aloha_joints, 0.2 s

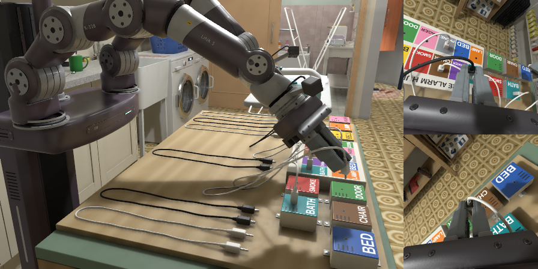R joints 1 44 21 52 -26 16 -123, 750 -227 140, 73 -13 -67, -45 -83 -32, 12. L joints -17 40 3 87 -34 -1 -121, 672 4 163, 73 -23 -64, -1 -94 33, 12. Torso joints 681. Base. Camera 701 -860 390, -30 90 -32, 95 32 0
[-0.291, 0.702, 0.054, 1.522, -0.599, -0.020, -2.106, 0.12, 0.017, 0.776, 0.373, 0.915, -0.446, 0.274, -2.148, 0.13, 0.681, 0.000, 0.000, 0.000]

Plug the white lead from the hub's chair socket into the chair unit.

[-0.347, 0.798, 0.023, 1.357, -0.656, 0.205, -2.231, 0.00, 0.007, 0.897, 0.318, 0.846, -0.559, 0.332, -2.308, 0.00, 0.681, 0.000, 0.000, 0.000]
